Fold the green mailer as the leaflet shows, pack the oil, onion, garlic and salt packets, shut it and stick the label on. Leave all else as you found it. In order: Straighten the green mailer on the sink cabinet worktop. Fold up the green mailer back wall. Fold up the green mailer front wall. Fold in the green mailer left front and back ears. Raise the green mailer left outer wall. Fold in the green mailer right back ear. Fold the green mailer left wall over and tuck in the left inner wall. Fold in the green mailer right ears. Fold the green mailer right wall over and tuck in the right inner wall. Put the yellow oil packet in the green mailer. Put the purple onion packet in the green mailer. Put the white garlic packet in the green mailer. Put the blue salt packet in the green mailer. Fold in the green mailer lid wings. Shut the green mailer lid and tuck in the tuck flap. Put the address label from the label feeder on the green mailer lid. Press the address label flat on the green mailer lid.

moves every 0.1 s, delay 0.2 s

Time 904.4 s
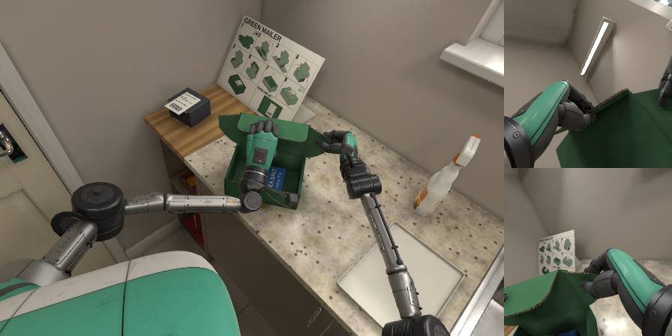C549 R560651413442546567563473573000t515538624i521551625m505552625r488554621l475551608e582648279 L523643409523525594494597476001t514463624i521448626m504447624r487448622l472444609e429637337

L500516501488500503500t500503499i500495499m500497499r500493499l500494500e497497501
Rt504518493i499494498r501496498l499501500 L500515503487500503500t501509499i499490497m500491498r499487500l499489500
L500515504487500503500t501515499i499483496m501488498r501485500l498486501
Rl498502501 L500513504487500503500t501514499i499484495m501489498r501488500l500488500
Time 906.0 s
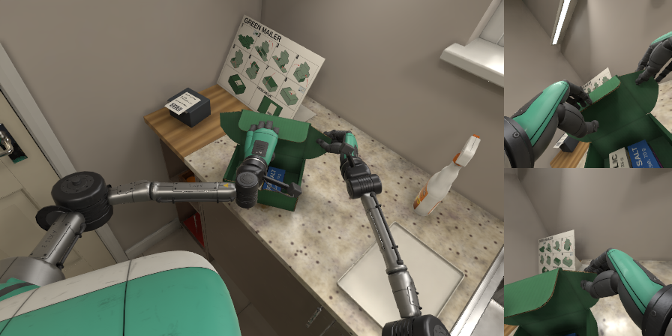C549 R560651413442546567563474573000t516538624i521552625m503551625r488553621l473554609e582648279 L520645398518570569484571432036t515480625i521429626m504426625r487427621l472424609e421630339

L481490496492502485500i500497500e473501496
L480494502492502483500e472503494
L480496503493502483500e472505492
L480497504493502483500
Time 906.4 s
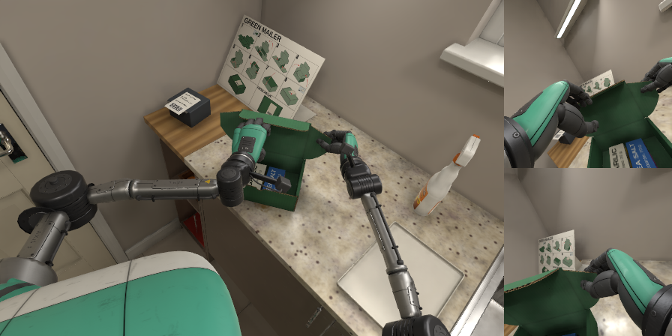C549 R560651413442546567563473573000t516538624i522552625m503551625r488553621l472553609e582648279 L513639393532572561494566425037t515480625i521428626m504426625r487427621l472424609e410631338

L480498505493503484500
L480498505493503483500
L480498506492503483500
L479499507492502483500
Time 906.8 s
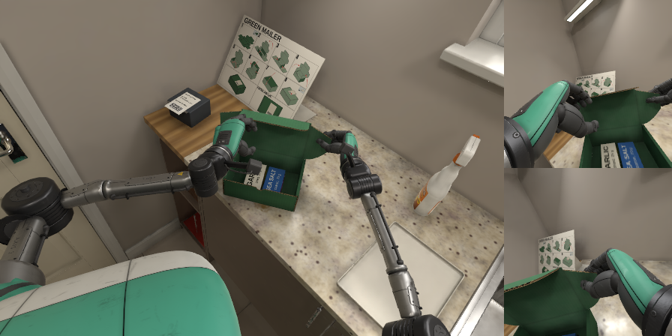C549 R560651413442546567563474573000t516538624i522552625m503551625r487553621l472553609e582648279 L507638395549569553505558419037t515480625i521427626m504426625r487427621l472424609e401633335

L479499508493502483500
L478500509493503483500e477501486
L476501511493503484500e478499486
L473502516493502484500e480500486
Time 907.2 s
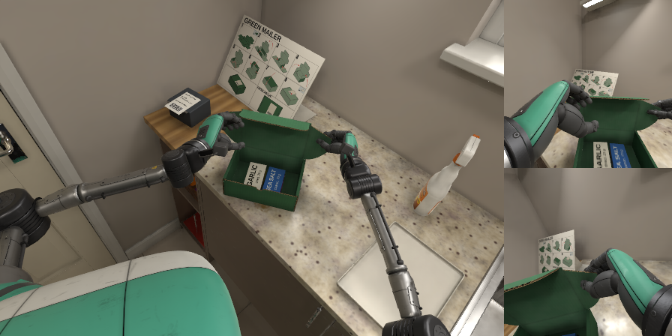C549 R560651413442546567563474573000t516538624i522552625m503551625r487553621l472553609e582648279 L498637398570558541516543411037t515480625i521427626m504426625r487427621l472424609e388636328

L470504522494502485500e483500487
L468507530496501490500e488497491
L467510537498501496500
L468511541500500500500
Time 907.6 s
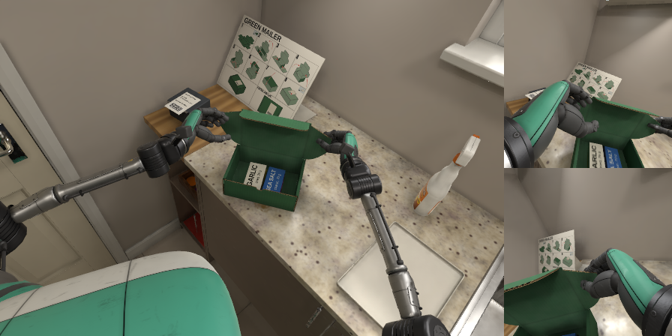C549 R560651413442546567563474573000t516538624i522552625m503551625r487553621l472553609e582648279 L488637405582546534521530407037t515480625i521427626m504426625r487427621l472424609e381636324

L473510543
L489509545500500501500
L504506543
L507503526
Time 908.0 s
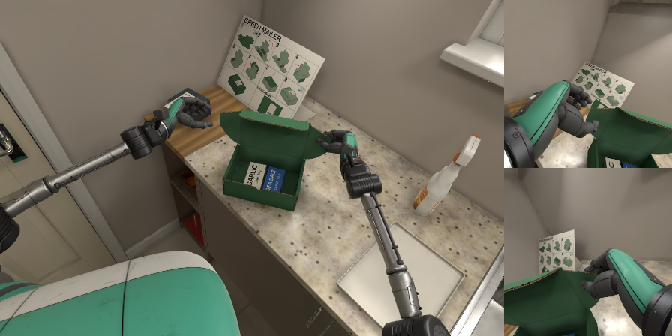C549 R560651413442546567563473573000t516538624i522552625m503551625r487553621l472553609e582648279 L475642422584544533521528407037t515480625i521427626m504426625r487427621l472424609e381633324

L503501508
Rt502518492i499490496m502492496l500499500 L501500500500499501500
L500499499
hold
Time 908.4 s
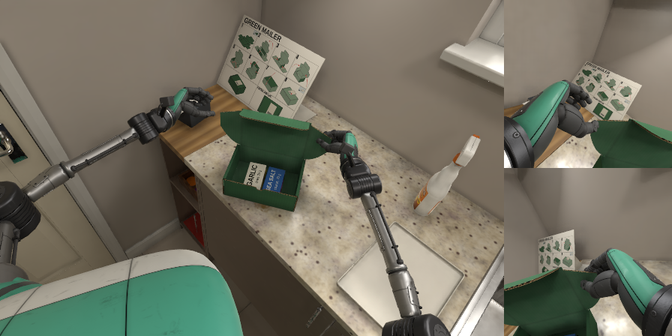C549 R560651413442546567563474573000t516538624i522552625m503551625r488552621l472553609e582648279 L476643435584544532521528406037t515480625i521427626m504426625r487427621l472424609e389631330

L502501500t500496500i500504500m500502500r500502500l500504500
Rt501517494l500499500 L509505501t500494500i500506500m500505500r500504500l500506500
L515509501500501500500t500494500i500506500r500504500l500506500
L518511500t500495500i500506500m500505500r500504500l500505500
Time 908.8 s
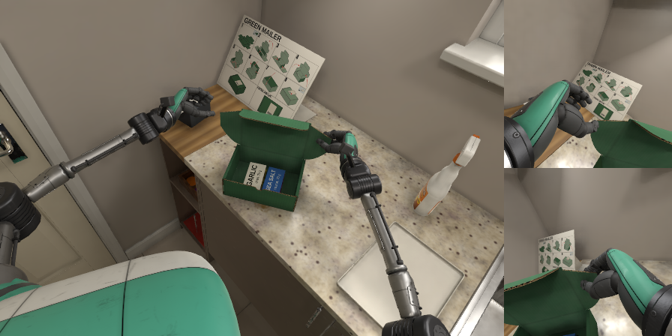C549 R560651413442546567563474573000t516538624i522552625m504551625r488552621l472552609e582648279 L477643434583545533521528407036t515479625i521428626m504427625r487427621l472425609e389631330

Ri498491497m500493497l501499500 L519512498t500495500i500506500m500505500r500504500l500505500
L518512497t500495500i500506500m500505500r500504500l500505500
Rt501517494 L516510496t500495500i500506500m500505500r500504500l500505500
Rl500499499 L513507496501500500500t500495500i500506500m500505500r500504500l500505500
